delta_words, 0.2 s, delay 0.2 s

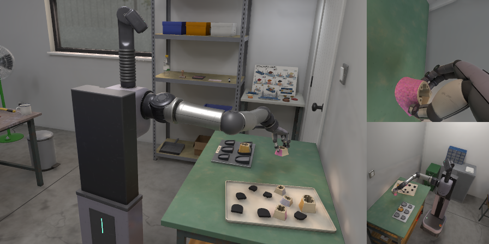R 471 555 1252, 19 93 -31, 86 -1 51, 35, tips 12 13 105, 20 61 105, 5 60 105, -9 35 47. Base. Camera 1505, 1 33 94, 100 -2 0

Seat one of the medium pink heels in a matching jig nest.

R left 48 away 137 tipnear 3 ccw 19 tipright 3 close 15t501521496i499490498m500491497r500500500 B500500500
